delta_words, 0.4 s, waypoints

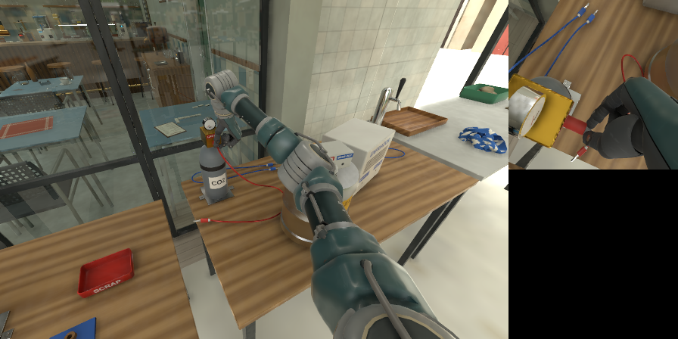R -126 369 657, -58 82 1, 75 52 41, 0, tips 13 41 125, 16 59 126, 6 44 69, -10 41 61, -21 40 56. Base. Head -44 36. Camera 666, 0 59 81, 100 0 0

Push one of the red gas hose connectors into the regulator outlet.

R left 1 tipaway 0 open 4t502489500i500505500m500499503r500499504l500500502
